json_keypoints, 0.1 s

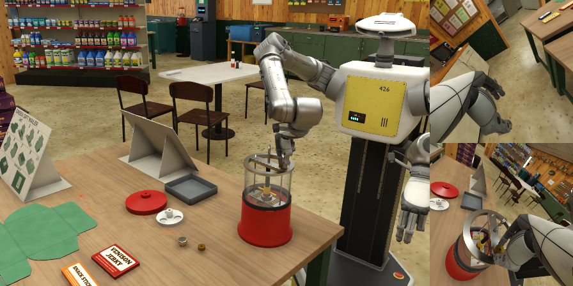R 597 -108 292, 0 1 -100, -64 -77 -1, 9, tips 16 33 134, 16 69 135, 7 49 67, -11 46 60. L 599 274 204, 0 0 -100, -98 -17 0, 56, tips 13 -15 134, 26 -87 135, 7 -87 135, -11 -43 72. Base. Camera 1569 411 794, -72 -59 -37, -64 77 0
{"right": {"points": [597.0, -109.6, 411.6, 606.2, -97.1, 291.7, 587.4, -119.8, 291.5], "thumb": [15.7, 33.1, 133.8], "index": [16.3, 68.6, 135.1], "middle": [7.2, 48.8, 67.4], "ring": [-11.0, 46.3, 60.0]}, "left": {"points": [599.2, 273.4, 324.0, 561.9, 267.1, 204.0, 636.6, 280.3, 204.0], "thumb": [12.7, -14.8, 133.9], "index": [25.5, -86.6, 135.5], "middle": [7.3, -87.0, 135.3], "ring": [-10.6, -43.5, 71.9]}, "base": [0.0, 0.0, 0.000]}

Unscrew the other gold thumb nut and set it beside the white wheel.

{"right": {"points": [598.4, -109.7, 412.0, 600.5, -99.7, 292.0, 596.3, -119.3, 292.0], "thumb": [16.6, 48.6, 129.0], "index": [18.7, 52.8, 130.1], "ring": [-10.9, 45.4, 60.5]}, "left": {"points": [599.6, 273.1, 324.0, 562.2, 266.8, 204.0, 637.0, 280.1, 204.0], "thumb": [12.8, -14.6, 133.9], "index": [25.5, -86.4, 135.5], "middle": [7.3, -87.1, 135.4], "ring": [-10.6, -44.2, 71.5]}}
